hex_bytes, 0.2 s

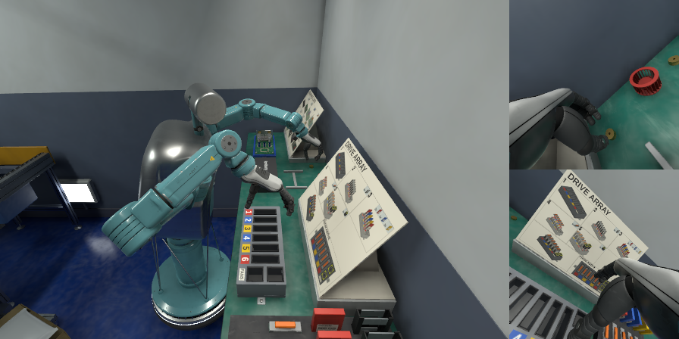R 25 460 558, 0 100 0, 98 0 -19, 96, tips 15 -12 123, 21 106 124, 4 106 125. L 282 640 1171, -1 100 0, -100 -1 3, 30, tips 15 -24 124, 24 -70 126, 6 -69 125. Base. Camera 701, -1 52 86, 100 3 0

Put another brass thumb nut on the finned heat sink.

8008008008008008000008008008008008008008008008007FC80280D800800800AE1800800800800800800800800800800800800
